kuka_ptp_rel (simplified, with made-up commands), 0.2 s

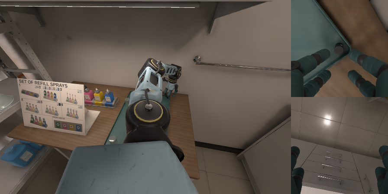R joints 123 31 -109 71 -63 99 128, 536 -188 354, 0 0 -100, 0 100 0, 112, tips 19 -66 131, 19 66 131, -19 66 131, -19 -66 131. L joints 86 86 -119 46 -66 66 -9, 296 728 39, 0 0 -100, 81 59 0, 26, tips 18 21 131, 19 -21 131, -19 -21 131, -19 21 131. Torso joints 719. Base. Head 86 41. Camera 59 86 607, 5 75 -66, 100 -7 0

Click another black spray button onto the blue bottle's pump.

R: PTP_REL {A1 0.02, A2 0.04, A3 0.00, A4 0.06, A5 0.00, A6 0.00, A7 0.02}
L: PTP_REL {A1 -1.25, A2 -0.69, A3 -0.37, A4 -0.79, A5 1.60, A6 -0.80, A7 -0.63}
L: GRIP(26.0)
